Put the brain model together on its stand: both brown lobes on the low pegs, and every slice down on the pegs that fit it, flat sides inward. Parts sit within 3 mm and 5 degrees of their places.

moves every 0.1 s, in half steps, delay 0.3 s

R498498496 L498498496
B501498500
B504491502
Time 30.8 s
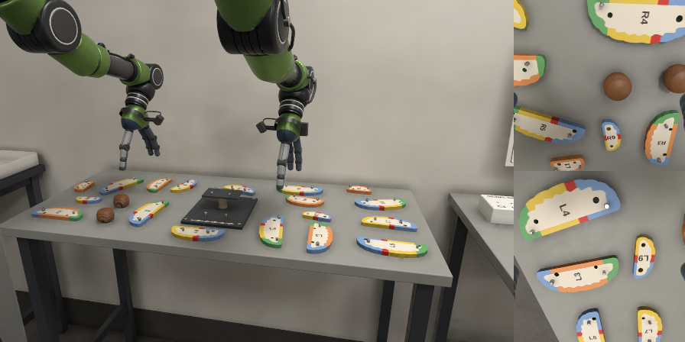C519 R522575469500600500533500595126t500425646i512574647m488574647e501489409 L417575505500600500468500405126t500575645i512426647m488426647e396489444

B508483504
B511474505
B515466506
B518458508
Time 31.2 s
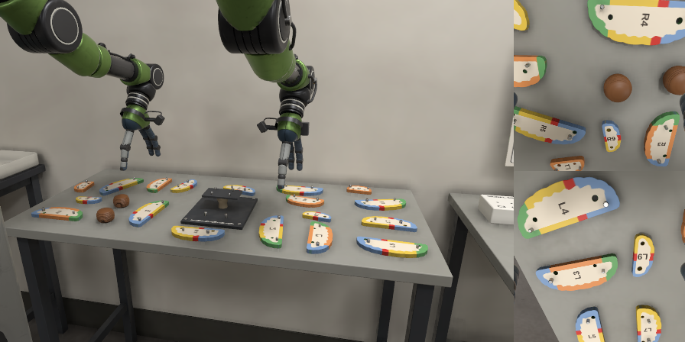C519 R523575470500600500532500595126t500425646i512574647m488574647e502489409 L418575505500600500468500405126t500575645i512426647m488426647e398489445

B521451509
B524446510
B526442511
B527439512
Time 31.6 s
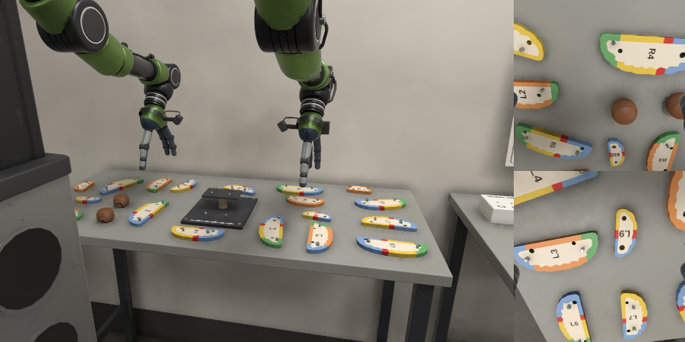C519 R538575473500600500530500595126t500425646i512574647m488574647e516489412 L433575507500600500470500405126t500575645i512426647m488426647e411489446

R500498498 B528437512
B529436512
B528436512
B528437512
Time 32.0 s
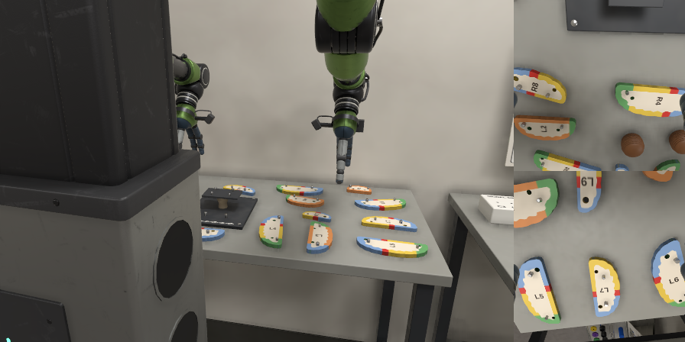C519 R561575480500600500527500596126t500425646i512574647m488574647e541489418 L454575510500600500473500404126t500575645i512426647m488426647e434489448

B526441512
B524445511
B522450510
B520456508
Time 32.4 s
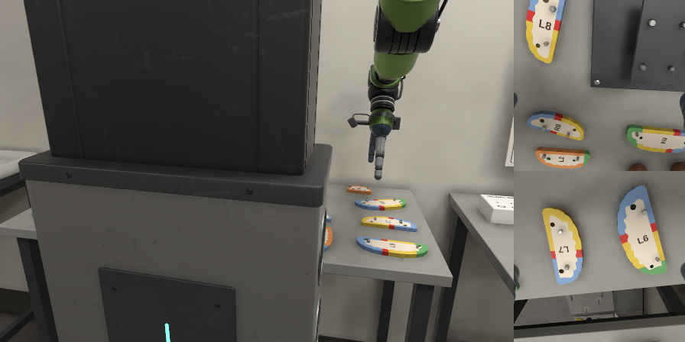C519 R586575488500600500524500597126t500425646i512574647m488574647e568489425 L479575514500600500477500403126t500575645i512426647m488426647e460489451

B516463507
B513471505
B509479504
L494496496 B505488502
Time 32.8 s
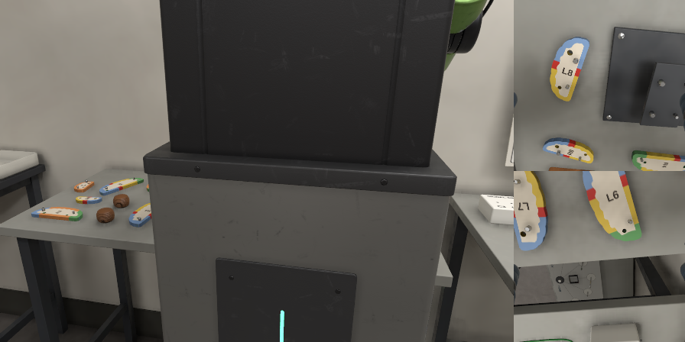C519 R605576494500600500521500598126t500425646i512574647m488574647e589489431 L496575517500600500479500402126t500575645i512426647m488426647e481489454

hold
hold
hold
hold
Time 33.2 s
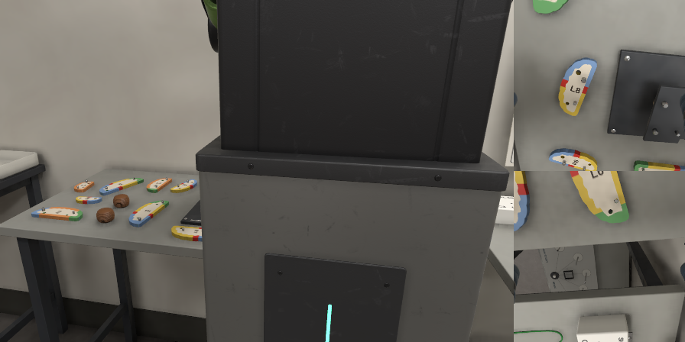C519 R612576497500600500520500598126t500425646i512574647m488574647e598489434 L503575519500600500480500402126t500575645i512426647m488426647e490489455

hold
hold
hold
hold
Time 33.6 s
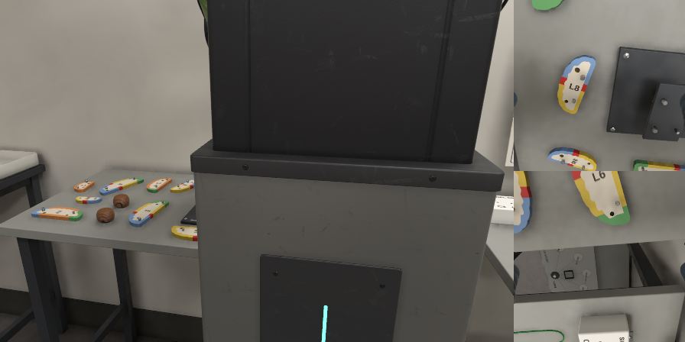C519 R610575496500600500520500598126t500425646i512574647m488574647e598489434 L502575518500600500480500402126t500575645i512426647m488426647e490489456

hold
hold
R498504496e501498508 L498504496e501498508
R500518496e501512508 L500518498e501512508
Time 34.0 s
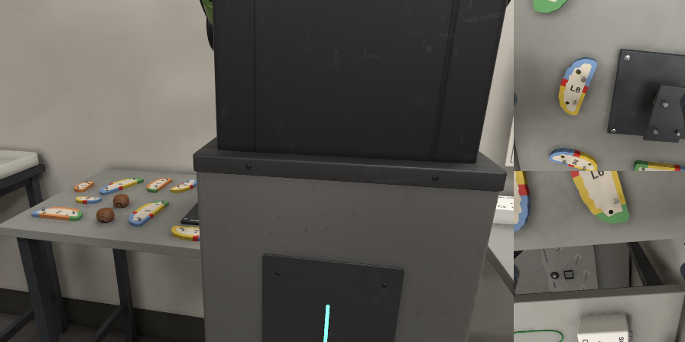C519 R611575497500600500520500598126t500425646i512574647m488574647e598489434 L503575518500600500480500402126t500575645i512426647m488426647e490489456

R500536498e501530508 L500536498e501530508
R500552498e503540510 L500552498e503540510
R500566498e503538516 L500566498e503540516
R498564498e503542514 L500564498e503542514
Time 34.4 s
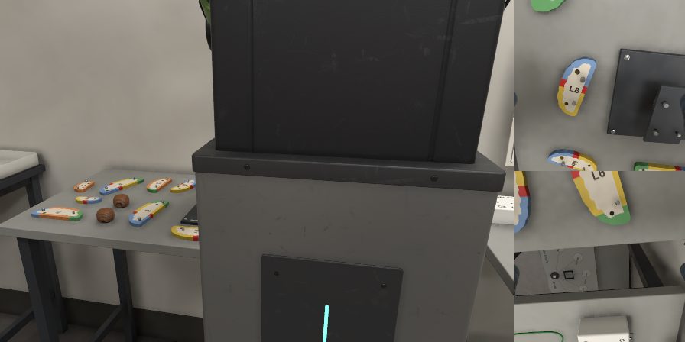C519 R611577496500600500520500598126t500425646i512574647m488574647e598490434 L502577518500600500480500402126t500575645i512426647m488426647e490490456

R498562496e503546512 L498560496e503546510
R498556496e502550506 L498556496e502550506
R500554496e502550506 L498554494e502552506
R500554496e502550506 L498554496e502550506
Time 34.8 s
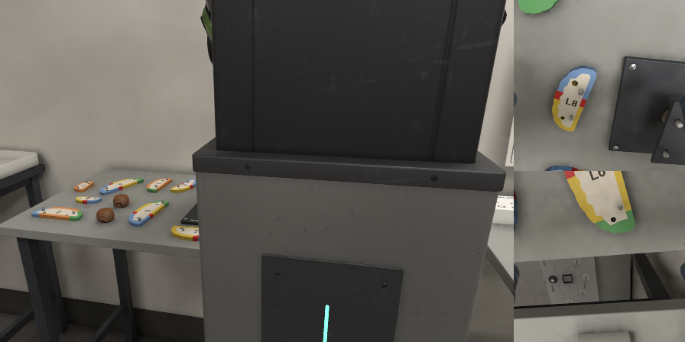C519 R611587497500600500520500598126t500425646i512574647m488574647e598497435 L503587519500600500480500402126t500575645i512426647m488426647e490497457

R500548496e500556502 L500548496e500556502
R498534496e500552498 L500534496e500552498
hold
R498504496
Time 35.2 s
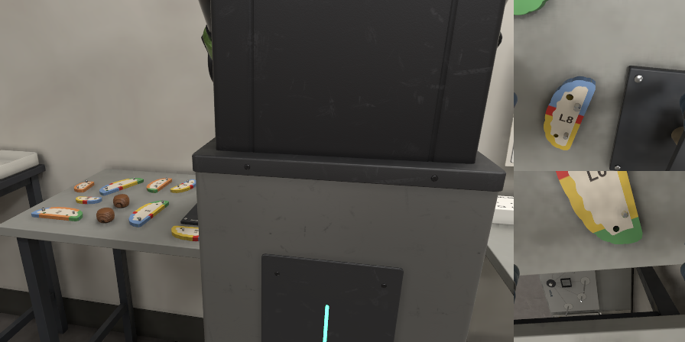C519 R611597497500600500520500598126t500425646i512574647m488574647e598506435 L503596518500600500480500402126t500575645i512426647m488426647e490506457

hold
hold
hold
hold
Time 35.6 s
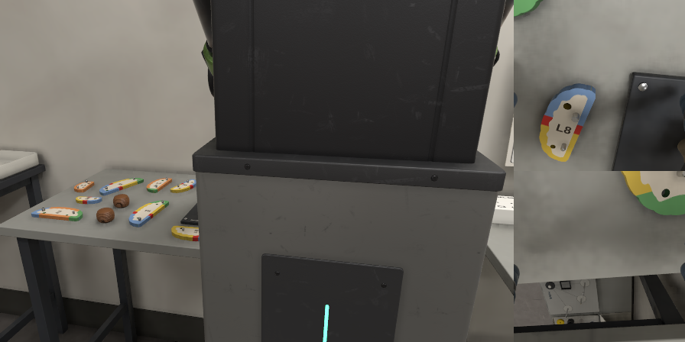C519 R611600497500600500520500598126t500425646i512574647m488574647e598513434 L503600518500600500480500402126t500575645i512426647m488426647e490514456

R498500506504490500500t500507500i500493500m500493500 L499494512508498499500t500492500i500508500m500508500
R495500514506476498500t500512500i500488500m500488500 L496488528518494497500t500488500i500512500m500512500
R486500523506450498500t500511500i500489500m500489500 L486472555533484493500t500489500i500511500m500511500
R480498529504426498500t500510499i500490499m500490499 L470460574543470489500t500489500i500511500m500511500
R472496526500410498500t500511500i500489500m500489500 L439458567541450489500t500489500i500511500m500511500
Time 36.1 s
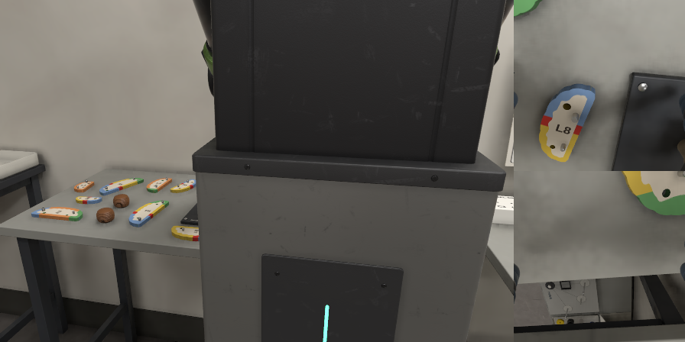C519 R611600497500600500519500598126t500427646i512572647m488572647e598513434 L503600519500600501480501402126t500573646i512428647m488428647e490514456

R468492524496402498500t500503500i500498500m500498500 L410464543531434488500t500489500i500511500m500511500
R466492519496398498500t500514501i500490501m500490501 L388476515517424487500t500489500i500511500m500511500
R468490522496398498500t500502500i500499500m500499500 L378486494507418487500t500489500i500511500m500511500
R468494522498398498500t500512500i500490500m500490500 L371492480501416488500t500489500i500511500m500511500
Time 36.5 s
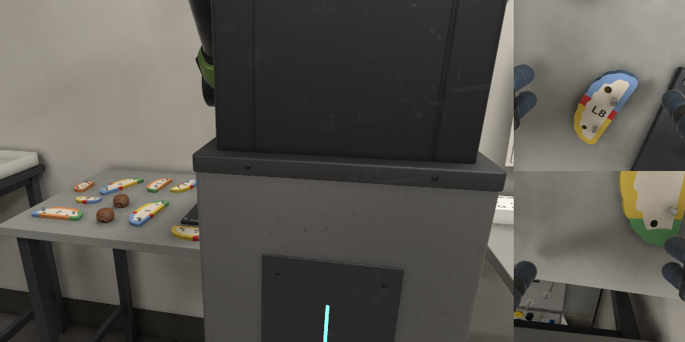C519 R608600502500600503485497599098t500442646i512557647m488557647e595510438 L499595529503598520495520402097t500558646i512444647m488444647e486518451

R470494526498398500500t500498499i500501499m500501499 L370494470497416488500t500494500i500505500m500505500
R472496526500396500500t500497499 L369494462493416487500t500498500
R472496528500396500500 L367494456491418485500t500494499i500505499m500505499
R472496528502396500500 L366492449489418485500t500484497i500513498m500513498
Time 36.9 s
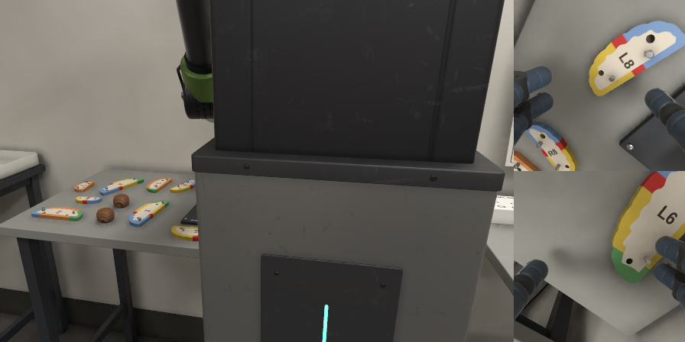C519 R603599506499600501435499576084t500450646i512551647m488551647e588510438 L480592531499596527538526411070t500544646i512457647m488457647e476524445

R472496530502398500500 L366494443487418485500t500495500i500504500m500504500
R472496530502398498500 L366496439485418487500t500505501i500497501m500497501
R472496530502398498500 L369500434483420487500i500494501m500494501
R472496530502398500500 L371502432483420487500t500505500
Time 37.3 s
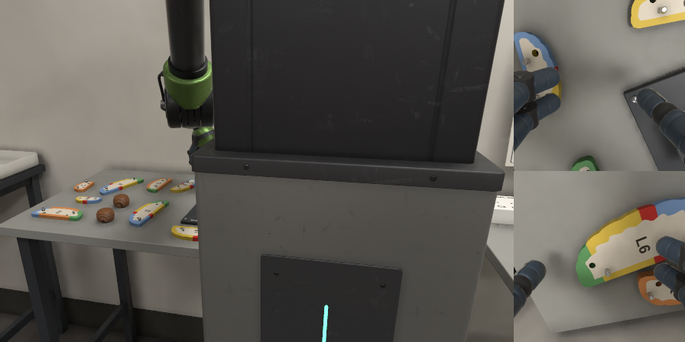C519 R598599511499600500404499528087t500448645i512552646m488552646e584515433 L459591525495598521575518437055t500536645i512464646m488464646e466527439

R472496530500398500500 L371502430483420487500
R473496532500398500500 L373504434485418489500
R474496530502396500500 L372506440487418491500
R473498532502396500500 L373506452490416493500
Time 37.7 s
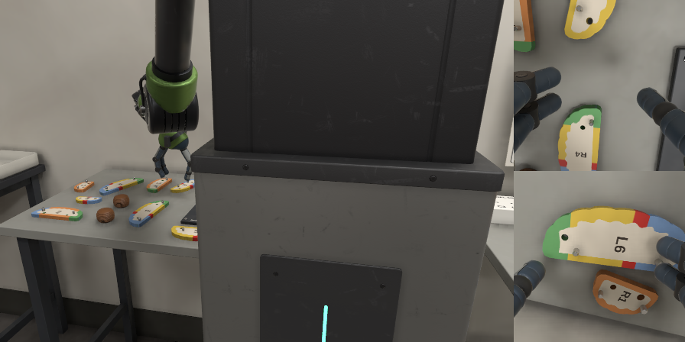C519 R593599516499600499404499472088t500447645i512552646m488552646e582520427 L437591515496599510597507475061t500540646i512462647m488462647e458528434

R476498530502400500500 L377508460494420496500
R480502525502420500500 L400510472498434498500
R487502517502442502500 L427510480500452500500
R493502510502466502500 L459506489500472502500
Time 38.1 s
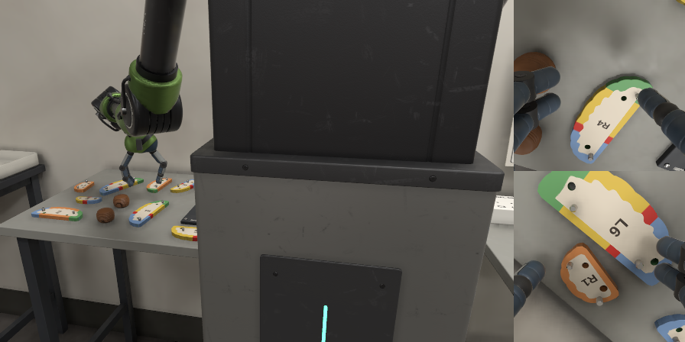C519 R589598521499600498434498425088t500447645i512552646m488552646e582523424 L417592505499600501598500520062t500540645i512461647m488461647e449527430

L481502492500486502500
hold
L500498498
hold
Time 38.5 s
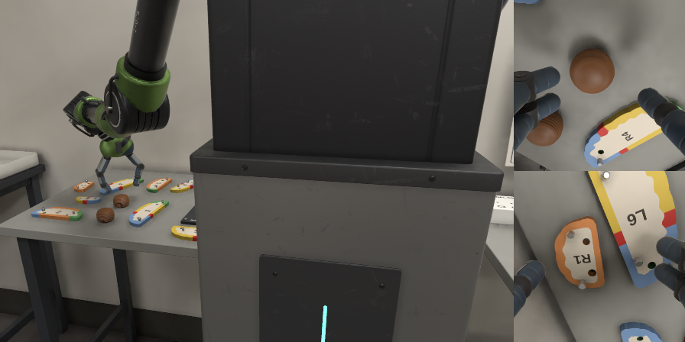C519 R586599525500600498467498406088t500447645i512552646m488552646e583523425 L403594502501600500587500549062t500540645i512461647m488461647e444526429

hold
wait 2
R502498494 L504496496
hold
hold
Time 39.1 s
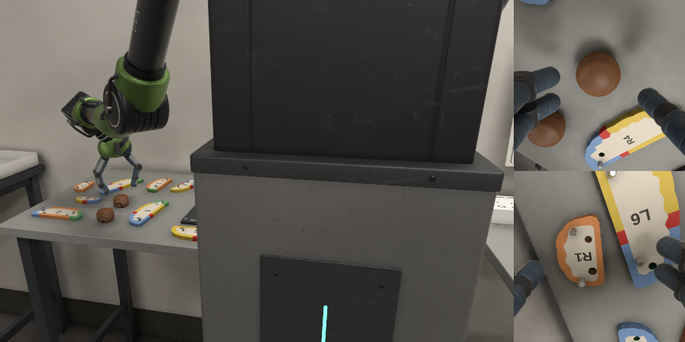C519 R586599525500600499470499405088t500447645i512552646m488552646e583523425 L402595502500600500586500551062t500540645i512461647m488461647e444526428

R502498496
hold
hold
R496498494500510500500t500509500i500491500m500491500 L502516498500502500500
R491496487500526500500t500513500i500487500m500487500 L502534496500504500500
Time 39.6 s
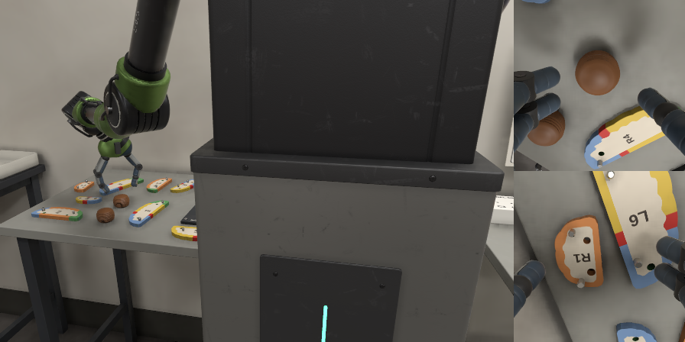C519 R586599525500600499469499405088t500447645i512552646m488552646e583523424 L402594502500600500586500551062t500540645i512461647m488461647e444527428

R478494474500552500500t500502500i500499500m500499500 L502548496
R465492461500578500500t500505500i500496500m500496500 L500550496t500496500i500504500m500504500
R455492454502596500500i500496500m500496500 L500542498t500495500i500505500m500505500
R454492452502604498500t500505500i500496500m500496500 L500532496t500495500i500505500m500505500
R456492452502608498500t500509499i500493500m500493500 Lt500495500i500505500m500505500
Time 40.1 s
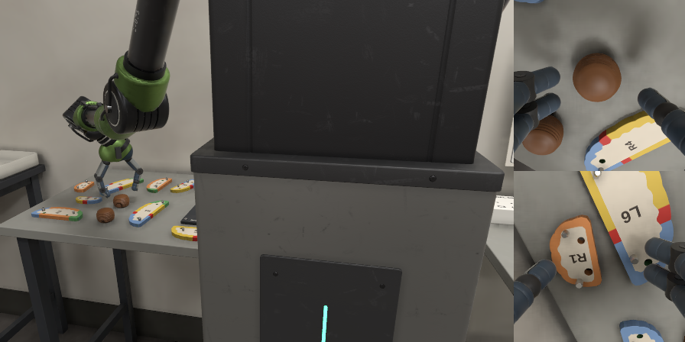C519 R584599523499600498459498409070t500456645i512543646m488543646e582523423 L402599501500600499587500550062t500540645i512461647m488461647e443526429

R456492452504608500500t500502500i500498500m500498500 L502506498t500495500i500505500m500505500
R456494450508608503500t500499500 Lt500495500i500505500m500505500
R454494448512608505500 Lt500495500i500505500m500505500
R456494448515606509500 L502496498t500495500i500505500m500505500
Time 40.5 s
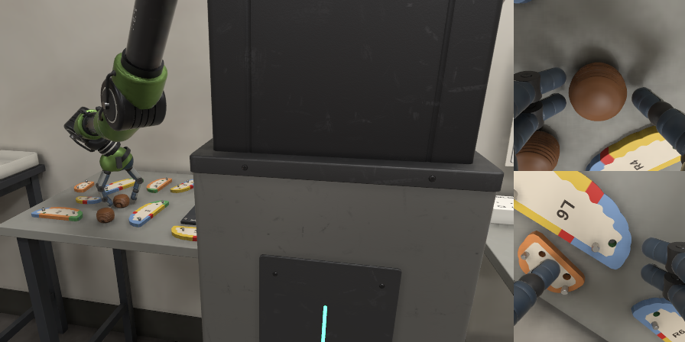C519 R577598516498600500418499443062t500461645i512540647m488540647e577524422 L402605501500600499587500549051t500534645i512466647m488466647e442525430

R456496448521604514500 L502492496t500495500i500506500m500506500
R456496448525602518500 L504476496t500497499i500502499m500502499
R456498448526602524500 L513458493502502500500t500492498i500506498m500506498
R458496449524600528500 L554448480502510500500t500487496i500509497m500509497
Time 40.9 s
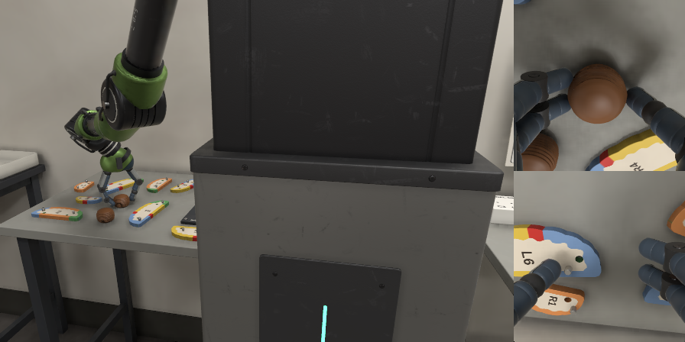C519 R569597509497600508400498499062t500460645i512539646m488539646e573524421 L402605502500600500587500550041t500529646i512471647m488471647e442525430

R458496449521600534500 L601450464500518500500t500487496i500510497m500510497
R458496449519598538500 L642464451500524500500t500487496i500510497m500511497
R458496449515598543500 L663476443500528500500
R458496451509596545500 L673484437500530500500
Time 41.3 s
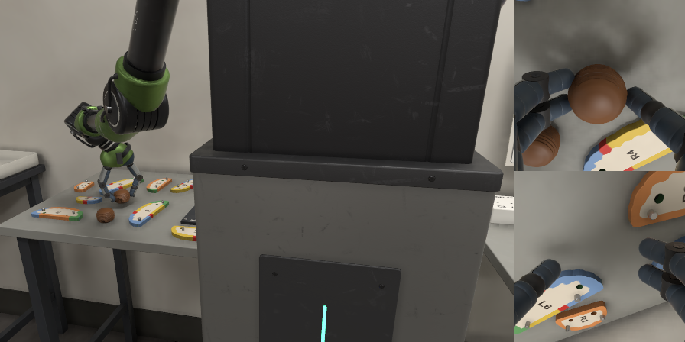C519 R562597502495597524416483551062t500460645i512539646m488539646e573529414 L404600501500600500588500548039t500528645i512473646m488472647e445527428

R456496450500596546500 L675482437498530500500
R454496452492596546500 L669466439498530498500
R454496452482596545500 L663452443498530498500
R453496454475598540500 L655470444500528498500
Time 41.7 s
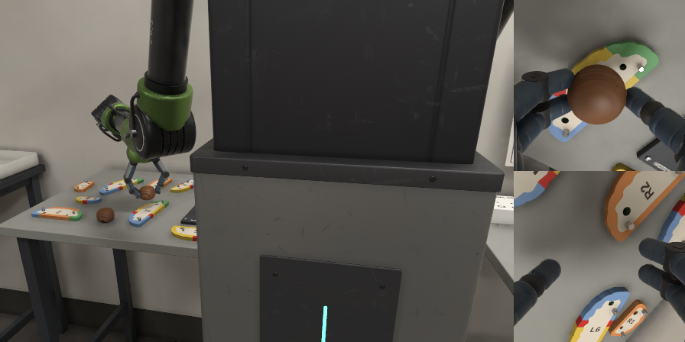C519 R555596494492592537460463584062t500460645i512539646m488539646e575533404 L428596493499600500593500535038t500527645i512473646m488472646e460536415

R455496454469598536500 L642502449500526498500
R455496456464598529500 L605534460500518498500
R455496456460598523500 L562546477
R453496456459598517500 L527538488
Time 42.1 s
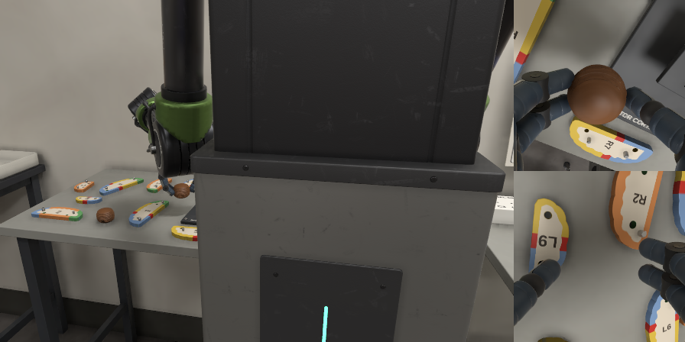C519 R547596487490593536517465592062t500460645i512539646m488539646e577536399 L454590484499600500598501520038t500527645i512473646m488472646e472540402

R453496456461600513500 L508522495500502498500
R453496454465600507500
R453494454470602504500
R454496452476604502500
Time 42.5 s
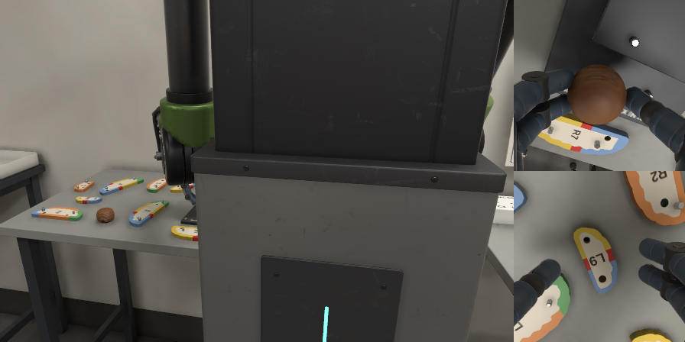C519 R540595480493597522567488574062t500460645i512539646m488539646e578536397 L467596479499600500599501512038t500527645i512473646m488472646e476541395

R452496450482606501500 L502498498
R452496450488608501500
R454496452492604501500
R461496461496586502500
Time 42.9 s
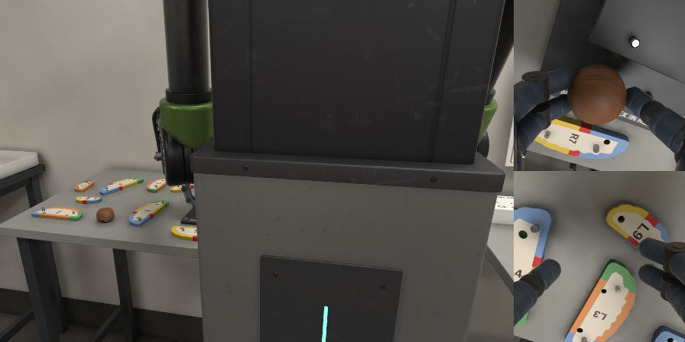C519 R533595473499600506596499527062t500460645i512539646m488539646e578538392 L467597479500600500599500512038t500527645i512473646m488472646e476541394

R472496470500562502500
R483496481500536502500
hold
hold
